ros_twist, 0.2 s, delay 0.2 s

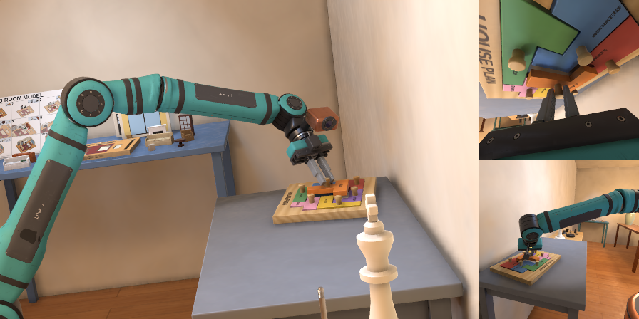R 932 199 66, 34 -57 -75, 86 51 1, 16. Camera 839 -1737 551, -6 98 -20, 99 3 -14

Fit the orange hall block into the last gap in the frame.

twist: {linear: {x: -0.005, y: 0.000, z: -0.044}, angular: {x: 0.00, y: 0.00, z: 0.00}}
gripper: {position: 0.000}
